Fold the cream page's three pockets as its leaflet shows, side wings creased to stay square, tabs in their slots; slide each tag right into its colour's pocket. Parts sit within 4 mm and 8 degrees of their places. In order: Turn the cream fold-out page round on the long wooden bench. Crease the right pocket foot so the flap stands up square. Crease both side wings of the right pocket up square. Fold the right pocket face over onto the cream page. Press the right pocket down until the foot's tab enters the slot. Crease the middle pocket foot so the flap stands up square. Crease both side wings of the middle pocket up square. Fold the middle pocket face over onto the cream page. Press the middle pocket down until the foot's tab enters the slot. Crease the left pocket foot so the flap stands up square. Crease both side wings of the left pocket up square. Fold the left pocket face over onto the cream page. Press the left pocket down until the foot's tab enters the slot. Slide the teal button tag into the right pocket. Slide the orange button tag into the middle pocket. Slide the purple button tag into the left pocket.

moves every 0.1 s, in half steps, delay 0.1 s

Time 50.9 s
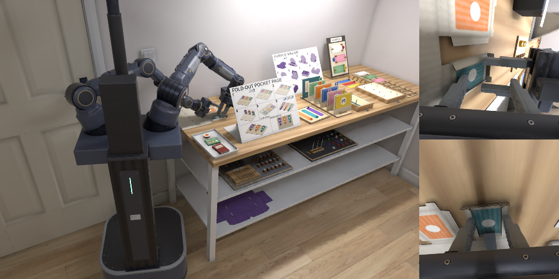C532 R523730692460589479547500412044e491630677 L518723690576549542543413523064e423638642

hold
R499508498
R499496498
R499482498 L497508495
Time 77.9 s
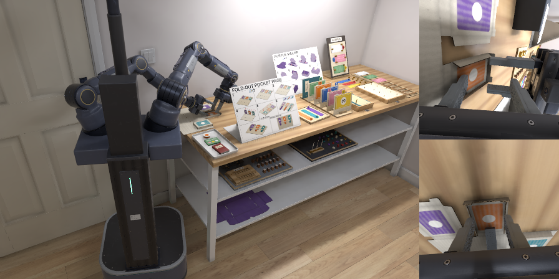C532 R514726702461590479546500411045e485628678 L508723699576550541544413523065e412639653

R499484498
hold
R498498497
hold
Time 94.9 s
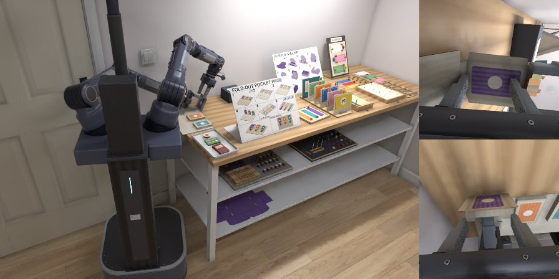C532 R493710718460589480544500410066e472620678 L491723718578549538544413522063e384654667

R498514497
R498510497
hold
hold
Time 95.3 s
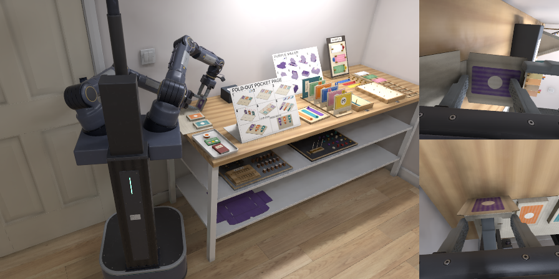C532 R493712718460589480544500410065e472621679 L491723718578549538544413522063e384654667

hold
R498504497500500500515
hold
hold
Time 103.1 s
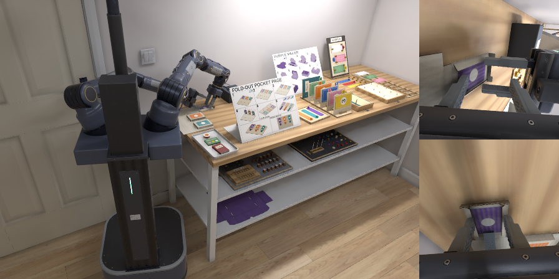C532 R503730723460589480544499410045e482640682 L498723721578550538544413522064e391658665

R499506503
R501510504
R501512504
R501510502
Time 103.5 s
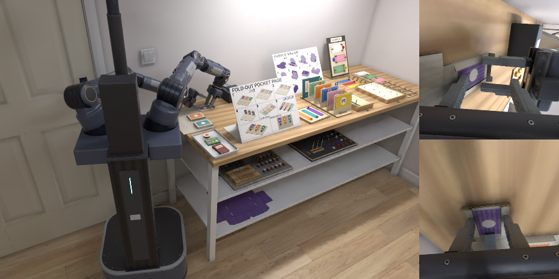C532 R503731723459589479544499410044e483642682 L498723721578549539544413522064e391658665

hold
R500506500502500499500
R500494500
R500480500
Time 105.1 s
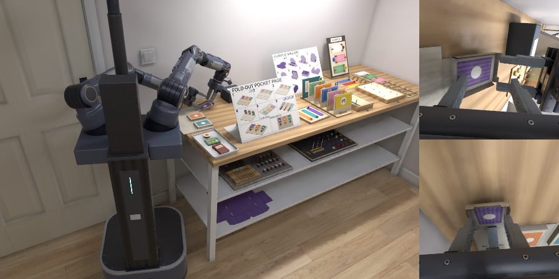C532 R506720725463591482544500410045e482634681 L496719719576551540545414524065e391652665

R525472505506500487540 L439490435492486510500
R532488498507500486540 L436502430493484512500e540398452
R537504487507500486530 L436510430493484512500e544418447
R541510482507500486500 L436512430492484513500
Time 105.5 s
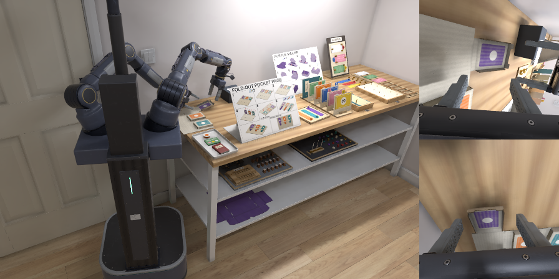C532 R513716726472595487544500410085e481630680 L484718705568558544548419533065e397625658

R539514483507500486500e494500502 L435512428492484513500
R522524486 L437512427493484512500
R501532490500500500500 L443514432492486510500
R492538491498500504500 L465520456496492508500
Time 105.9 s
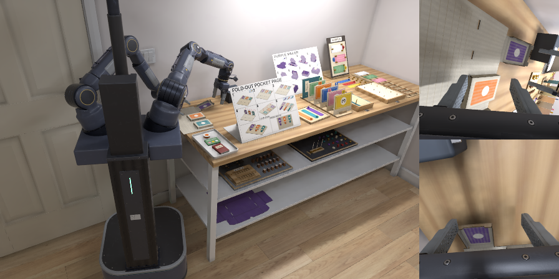C532 R519721723479597490544500410098e480629680 L470720690558566548550425543065e404612647

R488540493498500504500 L489524483
R484538491497500507500 L499524496
R478526488495500511500 L499514498
R470508484493500514500 L498508497
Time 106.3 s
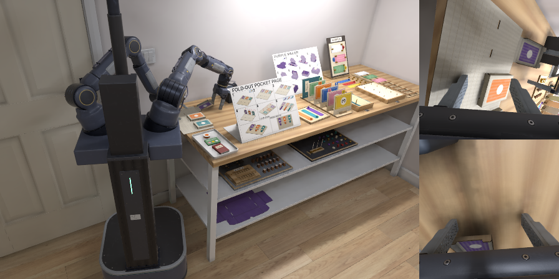C532 R516730722475596488544500410098e481634681 L468724687555568549551426545064e407612645

R467486483491498516500
R472466487491486516500
R479456490493472514500
R487458494495466511500
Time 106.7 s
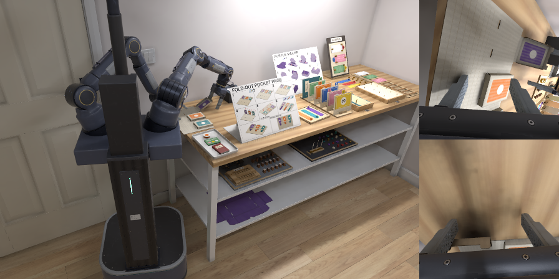C532 R511726719466592480550500414098e483635681 L467724686555568549551427545064e407612645

R489460498496462505500
R489464498497462502500
R484466498498462501500
R481470496502464499500e466486506
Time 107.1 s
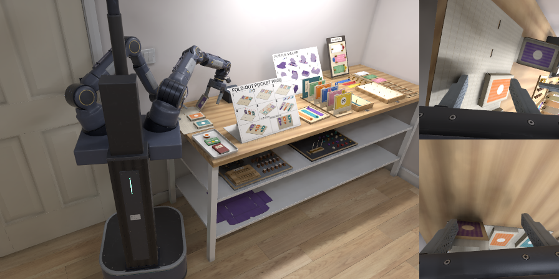C532 R509718719469590468572500431098e482635681 L467725686555568549551427545064e407612645

R475472495507464496500
R472478495510466493500
R469480494512466492500
R467486493513466494500
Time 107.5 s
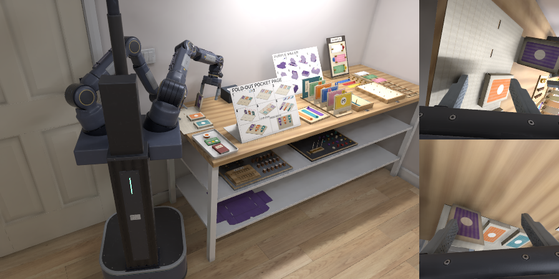C532 R503713718481592466588500452098e473628681 L467725686555568549551427545064e407612645

R464492493514466496500
R462500494512466497500
R461506495513466498500
R461510495516466502500
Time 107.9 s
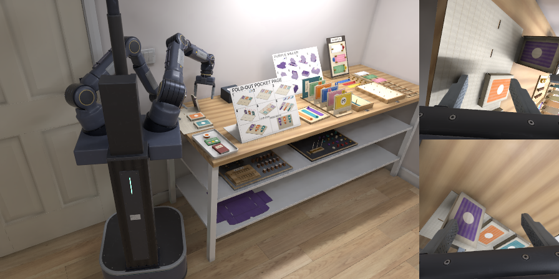C532 R496713717493596472597501476098e462618678 L467725686555568549551427545064e407613645

R462514494515468504500
R461520495514468507500
R462522497514466510500e488488493
R463526498514466510500e494492494
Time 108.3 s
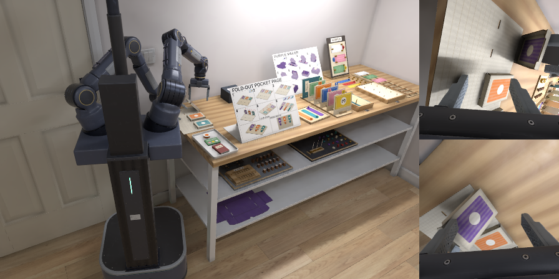C532 R488717716494598481600506501098e457612675 L467725686555568549551427545064e407613645

R468528500514468510500
R471530503512468511500
R474528505512468511500
R477530506512466514500
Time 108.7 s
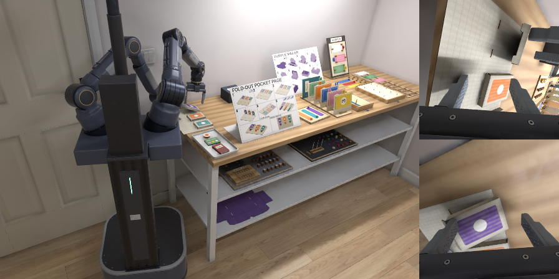C532 R481723717490599489596513526098e458611674 L467724686555568549551427545064e407613645

R480526506511470512500
R488516503507482507500
hold
hold
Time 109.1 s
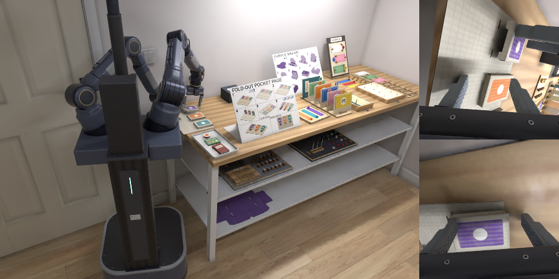C532 R478728718484598493588517544098e463612675 L467724686555568549551427545064e407612645

R499498498500500500500
R498500497
R487504492
R474508486
R474508486
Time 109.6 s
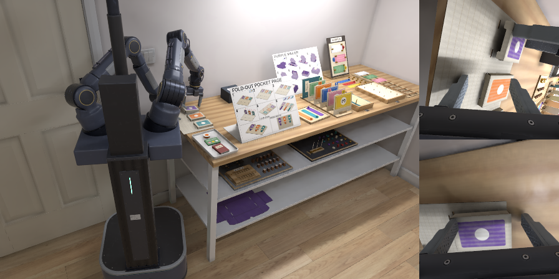C532 R477729717484598493588518544098e462612675 L467725686555568549551427545064e407613645

R482504491
R488500493
R492498496
R492500496
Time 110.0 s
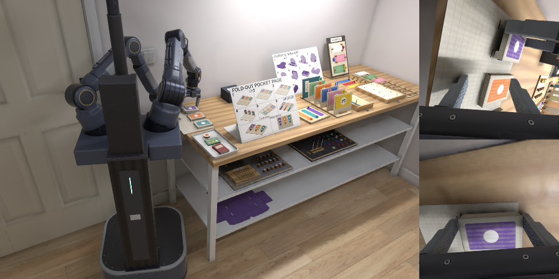C532 R473729715484599493588517544099e460611675 L467725686555568549551427545064e407613645

R491500494
R492500496
R491500494498500501500
hold
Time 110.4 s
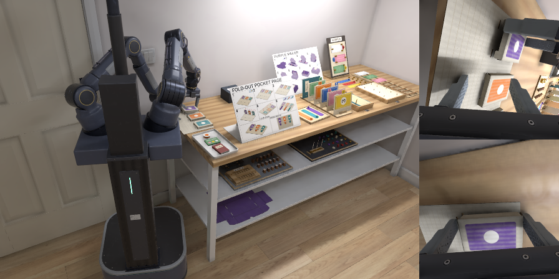C532 R473730715485599493588517544100e460611674 L467725686555568549551427545064e407612645

hold
hold
R494502494501500494500
R494506494505500489500
R494508494506500487500
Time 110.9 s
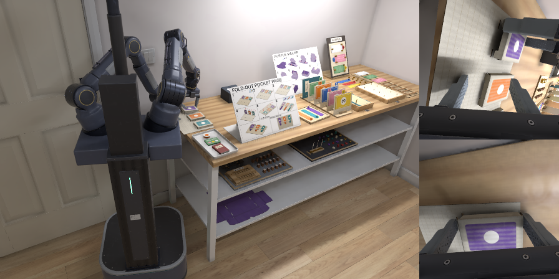C532 R472730715487599494589515544100e458611674 L467725686555568549551427545064e407612645

R494508494506500487500e463502498
R494506494504500492500
R495502496
hold
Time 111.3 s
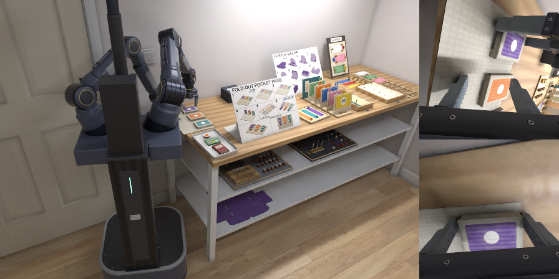C532 R472731715496600499589504545100e452610673 L467724686555568549551427545064e407612645

hold
hold
R495498496498502504495
R495498496494502506500
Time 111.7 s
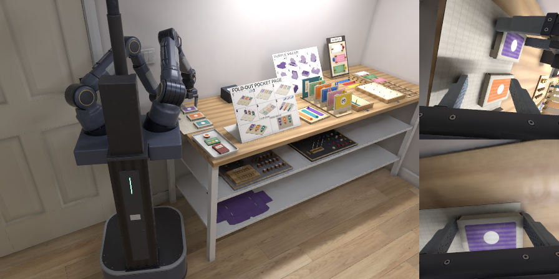C532 R472731715496600499589504545100e452610673 L467725686555568549551427545064e407612645

R497498495
R497498495498500504500
hold
R494500494
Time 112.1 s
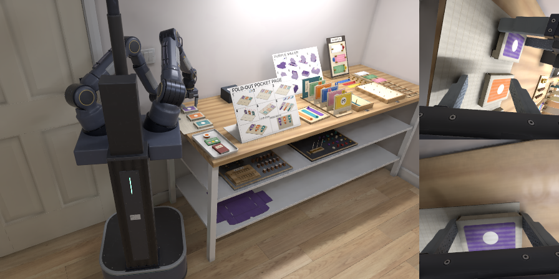C532 R472731715494600497589507545097e454610674 L467725686554568549551427545064e407612645

hold
hold
R494502494501500497500
R494504494503500493500
R494504494503500491500
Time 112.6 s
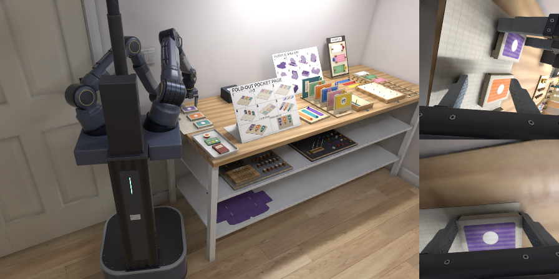C532 R472731715496600498589504545097e453610674 L467725686554568549551427545064e407612645

R494504494504502492500
R494502494502502496500
hold
hold
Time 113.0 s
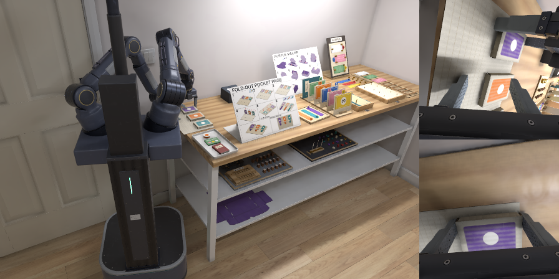C532 R472732715501600501589499545097e449610673 L467725686554568549551427545064e407612645

R496500493500500500507
hold
hold
hold
R500496500
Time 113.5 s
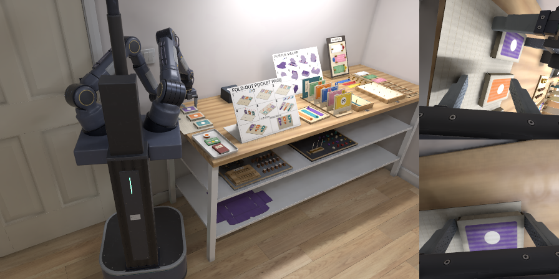C532 R471732714501600501589499545104e449610673 L467725686554568549551427545064e407612645

R501486502
R501472502
R500460500
R500464500
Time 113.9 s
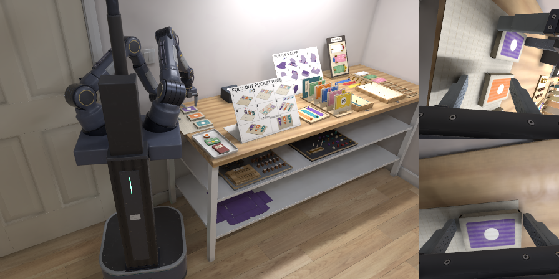C532 R472728715501600501589499545104e449608672 L467725686555568549551427545064e407612645

hold
hold
hold
hold
R499482498 L502494499
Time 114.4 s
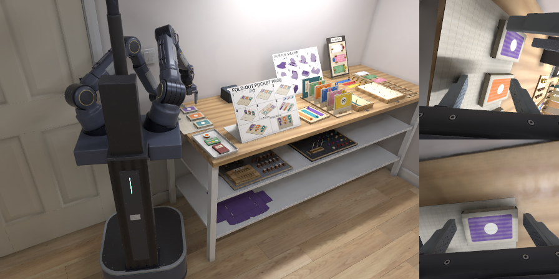C532 R472725715501600501589499545104e449605670 L467725686555568549551427545064e407612645

R499466498 L502480499
R499458498 L501456497
R498458497 L499440496
R496458498e489480483 L499432498
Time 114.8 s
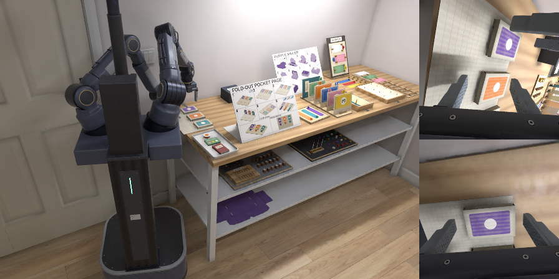C532 R472720715501600501589499545104e449602667 L467720686555568549551427545065e406609644

R499464498 L498436497
R499478498 L497458499
L499484498
R499498498
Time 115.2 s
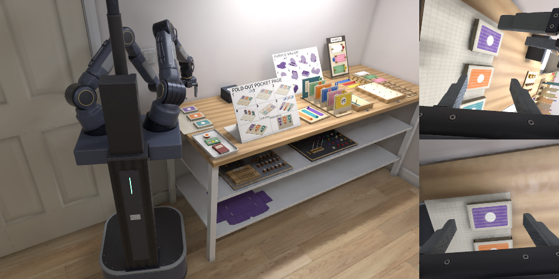C532 R472712715501600501589499545104e448598664 L467708686555568549551427545065e402600639

hold
hold
B495498502
B485496505
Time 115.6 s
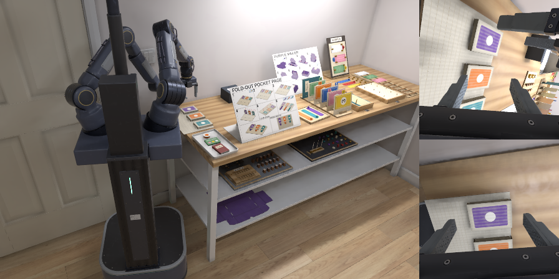C532 R472712715501600501589499545104e448598664 L467708686555568549551427545065e402599638

B474492509
B464489512
B456486515
B449484517
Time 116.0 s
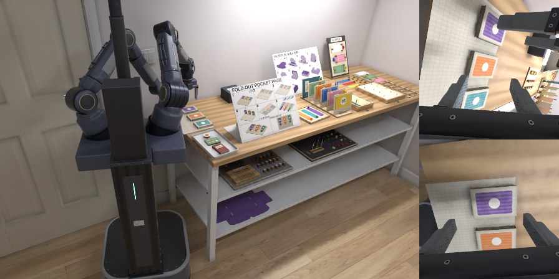C532 R473712705501600501588499547104e450598655 L470708676553568550550427546065e405599628

B442482520
B439481520
B436480521
B437480522
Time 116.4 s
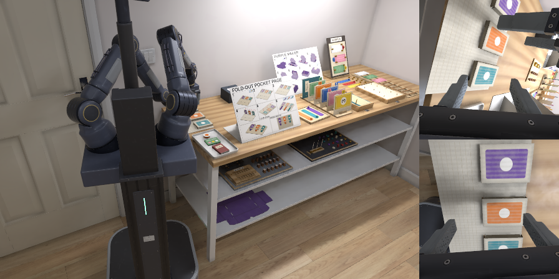C532 R477712685501600501585499552104e457598635 L476708655550568553547427549065e414599605

B437480522
B441482520
L498500501 B446483518
B452485517
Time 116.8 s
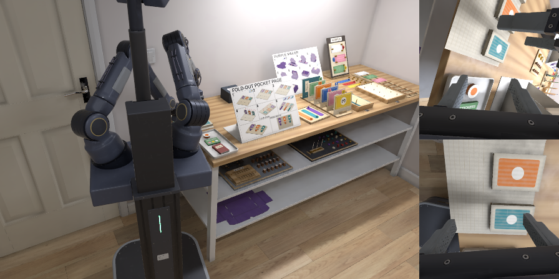C532 R483713664501600501582499558104e466598613 L483708635547568556544427552065e424599580

B461488513
B470491510
B480494507
B492497503
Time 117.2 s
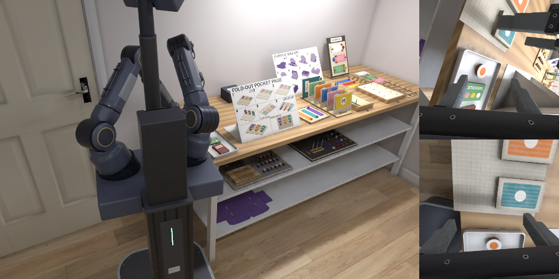C532 R487712651500600501579499561104e472598598 L488708622545568558542427554065e432600564

hold
hold
hold
hold
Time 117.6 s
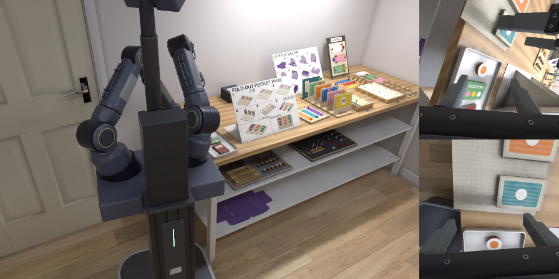C532 R487713651501600501579499561104e473598596 L488708622545568558541427554065e433600562

hold
hold
hold
R499498498500500500460 L491470495
R501498493500500500460 L477444488
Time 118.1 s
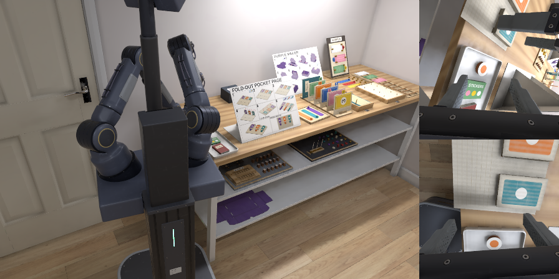C532 R487712651501600501579499561104e473598596 L489708622545568558542427554065e434599562

R516494471500500500460 L443440472498500501500
R534492447 L408454456495500504500
R552492422500494500500 L387466448491500508500
R562490406500486500460 L382476446486500513500
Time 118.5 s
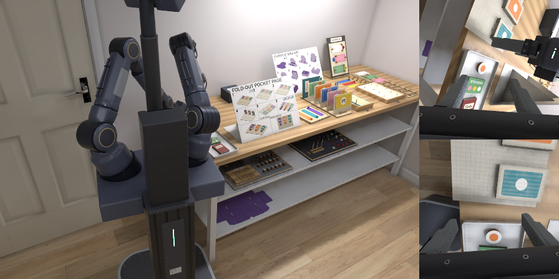C532 R491712645500600501579499561092e476595594 L477697616544569557542428555065e422589556

R573490395500480500460e562452463 L376482442480500515500
R578490396500476500460 L373484441478500516500
R580490401499470498460 L373486441477500518500
R585490408499468498472 L373488441475500519500
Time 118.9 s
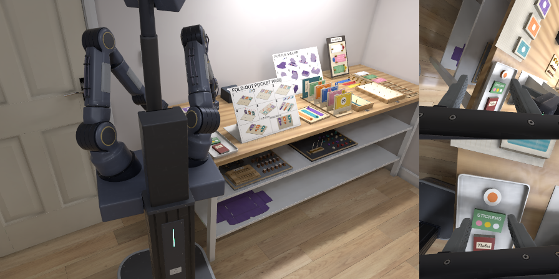C532 R507710625500600501570499571049e490584587 L451693604537580547549440564065e402579545

R597490422500466500500 L373488441474500520500
R611492438500464500500 L370490440474500522500
R619494469499464498500 L372490439474500522500e456486438
R628496494499464498500e565516501 L370492438473500522500e458492442
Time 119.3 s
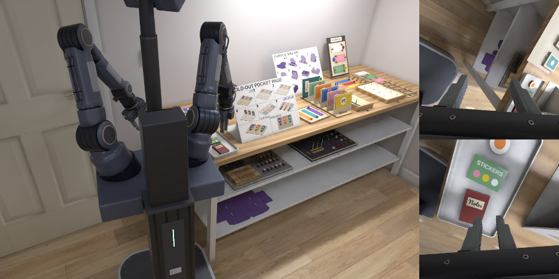C532 R528708608500600502550499587021e511579578 L425690591525591532556460572065e389573531

R625496514500466500500e556524515 L370492440474500522500e466494449
R622498527500468500500e553532523 L371492442475500519500e473496453
R616498533499472498500 L369492440477500518500
R605498534499478498500 L370492440481500517500
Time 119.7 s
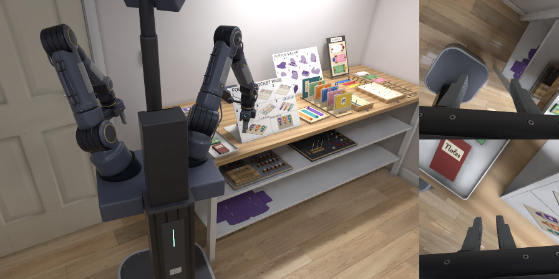C532 R555708611499600501526499596021e524584580 L397688578511598514560482578065e381572519

R589496530502484499500 L370490440483500516500
R568498521502488499500 L374490443486500513500
R540498512 L385492449490500508500
L401494455
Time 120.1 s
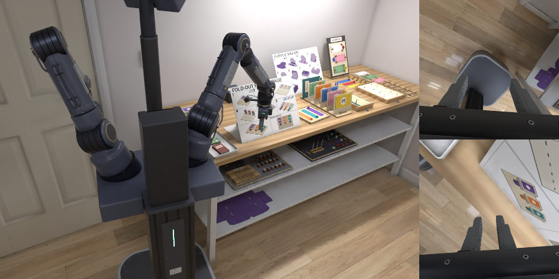C532 R574708618499600501513499599021e532591585 L371686565502600502562498579065e377572510

L418494465
L438496472
L465498484
hold
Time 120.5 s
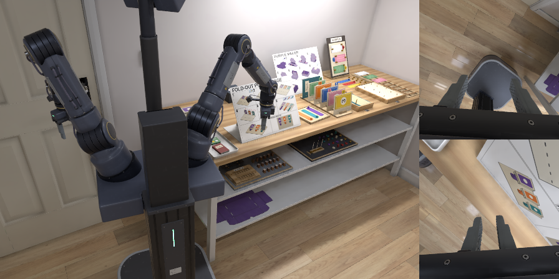C532 R576708618500600501512499599021e533592585 L354685558500600500562500579065e375573505

hold
hold
hold
B499499500
